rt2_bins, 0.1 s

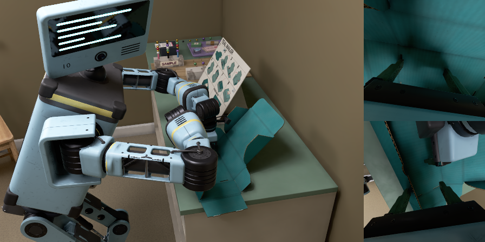R 450 -61 77, 38 0 -92, 92 2 38, 74. L 503 53 15, 1 0 -100, 1 -100 0, 102. Base. Camera 232 -1115 918, 12 84 -53, 98 -17 -5

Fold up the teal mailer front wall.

0 133 128 123 128 128 128 84 128 128 128 128 128 128 19 128 128 128
